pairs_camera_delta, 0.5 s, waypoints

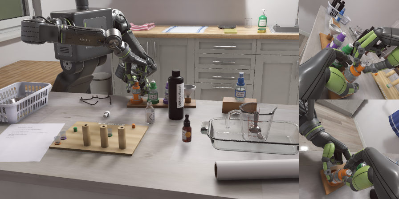R -58 -76 1482, 4 95 32, 79 -23 57, 13, tips 15 32 124, 23 60 125, 5 60 125, -11 43 56, -22 42 51. L -56 -39 1500, -16 55 -82, -99 -3 17, 50, tips 15 -14 125, 24 -79 125, 6 -80 125, -10 -41 66, -22 -39 60. Base. Camera 512, -3 -95 -32

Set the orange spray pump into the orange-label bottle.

R: position x=+0 y=+0 z=+0 rotation rx=+0.1 ry=+0.5 rz=+0.2 grip=-13 thumb thumb_x=+3 thumb_y=+21 thumb_z=-7 index index_x=-2 index_y=-12 index_z=-5 middle middle_x=+0 middle_y=-9 middle_z=-4 ring ring_x=+0 ring_y=+0 ring_z=+0 little little_x=+0 little_y=+0 little_z=+0 | L: position x=+0 y=+0 z=+0 grip=-12 thumb thumb_x=+0 thumb_y=-7 thumb_z=+0 index index_x=+0 index_y=+7 index_z=+0 middle middle_x=+0 middle_y=+7 middle_z=+0 ring ring_x=+0 ring_y=+0 ring_z=+0 little little_x=+0 little_y=+0 little_z=+0 | base forward=+0 left=+0 turn_left=+0.0
